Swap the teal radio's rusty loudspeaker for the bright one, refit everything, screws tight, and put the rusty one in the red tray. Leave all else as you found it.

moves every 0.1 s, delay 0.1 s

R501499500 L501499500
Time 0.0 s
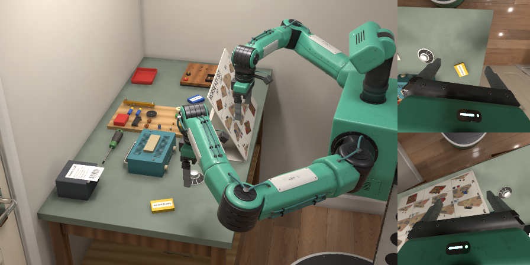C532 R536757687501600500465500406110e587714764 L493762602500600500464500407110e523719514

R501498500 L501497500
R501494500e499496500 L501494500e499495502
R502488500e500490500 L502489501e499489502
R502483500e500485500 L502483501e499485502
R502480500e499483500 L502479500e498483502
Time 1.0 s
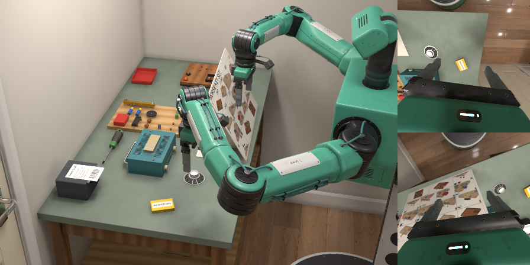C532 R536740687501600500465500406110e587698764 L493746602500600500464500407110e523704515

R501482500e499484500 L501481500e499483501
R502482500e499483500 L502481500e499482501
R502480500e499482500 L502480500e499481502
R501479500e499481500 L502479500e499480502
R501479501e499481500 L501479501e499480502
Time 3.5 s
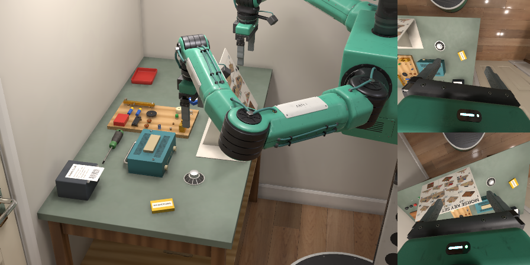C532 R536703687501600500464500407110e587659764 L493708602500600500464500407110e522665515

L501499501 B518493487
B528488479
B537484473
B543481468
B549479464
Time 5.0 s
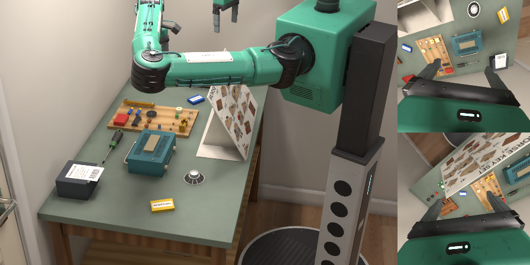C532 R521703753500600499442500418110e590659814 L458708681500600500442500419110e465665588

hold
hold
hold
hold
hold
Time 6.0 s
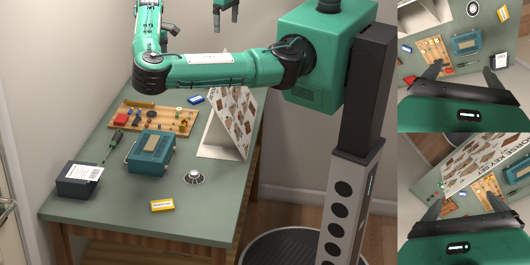C532 R521703753501600499442500418110e590659814 L456711682500600500437500422078e464666589

L477535509500518500470
L474540510500521500500
L473542511500523501500e494515517
L473542511500523501500e494514519
L472543511501523501500e495516520
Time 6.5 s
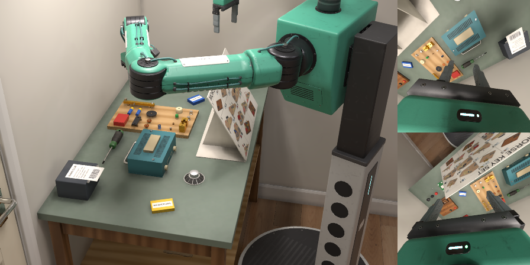C532 R521703753501600500442500418110e589659814 L441733687501600499412500452048e461674596

L472543511501522501500e495516521
L472542511500522501500
L472541511500522501500
L472542511501523501500
L472542511501523501500
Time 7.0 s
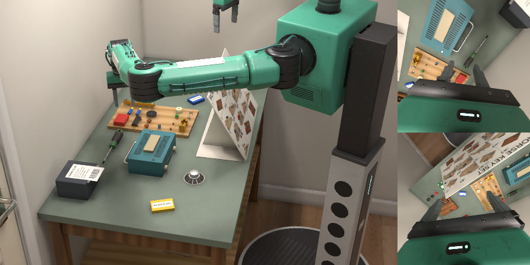C532 R521703753501600500442500418110e590659814 L425756693500600500400500491048e459684607

L473543511500522501500
L477543509500519501500
L482542507500515501500e502521528
L490534504500508501500e502516522
L497522502
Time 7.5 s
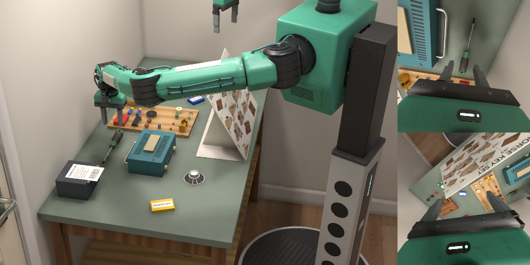C532 R521703753501600499442500418110e590659814 L414779698500600499402501521048e459695620

L501510500
hold
hold
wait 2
L501499500
L502498500
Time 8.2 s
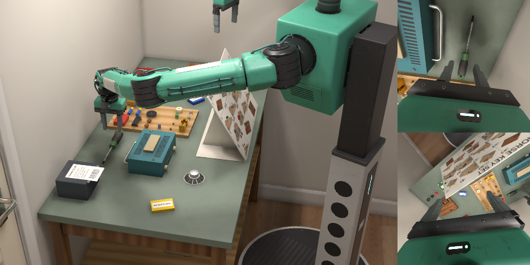C532 R521703753501600499442500418110e590659814 L414782698500600500402500521048e460696621

hold
hold
hold
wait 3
L499504502
L497511504501501500500
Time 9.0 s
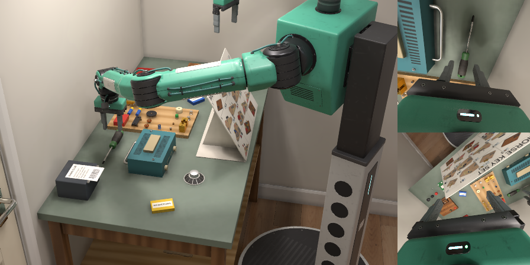C532 R521703753501600499442500418110e590659814 L414782698500600500402500521048e460697622

L499517504
L500519501500500500500
L501520500
L501520500
L502521499
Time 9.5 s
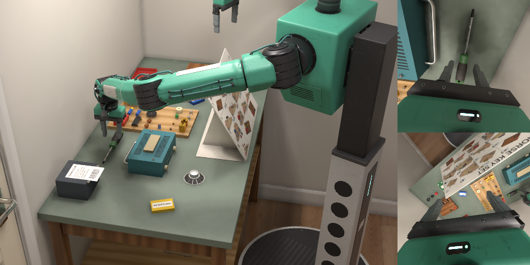C532 R521703753501600499442500418110e590659814 L413793699500600500402500522048e461703626

L502520499
L502518499
L501514500e503507512
L501507500
L501501500
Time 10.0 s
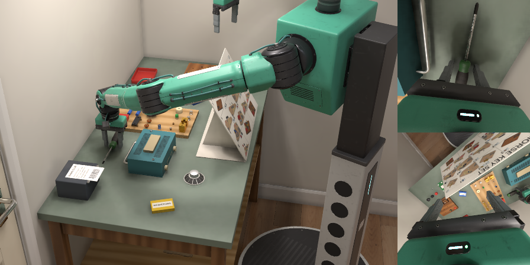C532 R521703753501600499442500418110e590659814 L413802699500600500402500522048e463707629

hold
L502499499500500500460
L501498499500500500460
L501498500500500500460
L501499500500500500473
hold
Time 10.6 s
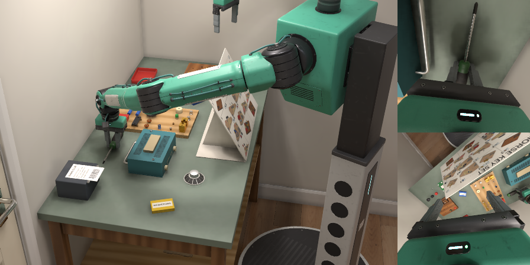C532 R521703753501600499442500418110e590659814 L413802699500600500402500522027e463707630

hold
R500503501497505500460 L501490500
R497507503492512499460 L501480500
R495511505487521498460 L501466500
R492515507482529497478 L503455500
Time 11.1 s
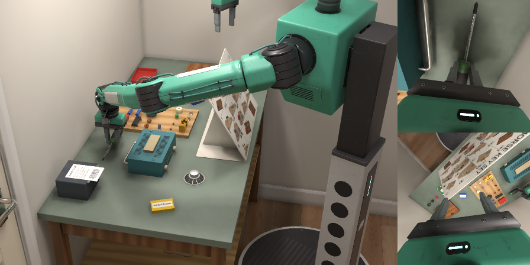C532 R519706754501599489429493430060e592664816 L413795699500600500402500522026e461704627

R490517508480533497500 L507450504e494474491
R488518510478535497500 L514451508501501499500
R488518510478534497500 L526460516505503497500
R487518510478535497500e524524508 L536468522509505496500
R486517510478536497500 L542476526510506495500
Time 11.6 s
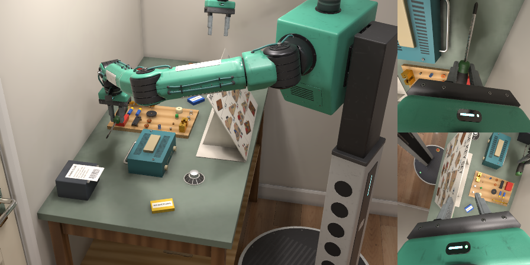C532 R512716759489588453402483491054e603677821 L423773705503600507403501526026e459693619

R485516510479536497500 L544480528510507495500
R486516511480533498500 L545483528510506495500e500500500
R486515511481531498500 L545482528510506495500e500499501
R490511509485524498500 L544482527510506496500e500501503
R493507506490517499500 L545482527510506496500e500502506
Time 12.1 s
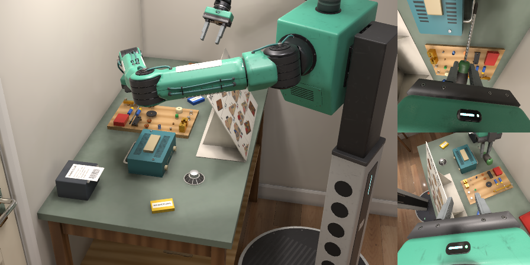C532 R504724765462570439414497551054e615688823 L446763721513596524407503537026e459693617

R497503502495508500500 L545482527510506495500
L545481527510506495500
R501499499500500500500 L544482527510506495500
L544482527510506496500
L545482527510506496500e501505514
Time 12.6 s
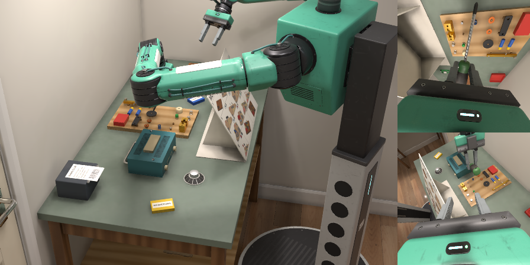C532 R503725765458567439418500557054e617689823 L469754736524589539412502548026e460695621

L544482525509506495500e501504516
L544481525509506495500e502506518
L540483523509505496500e502506517
L531486518508504497500
L520491511505503498500
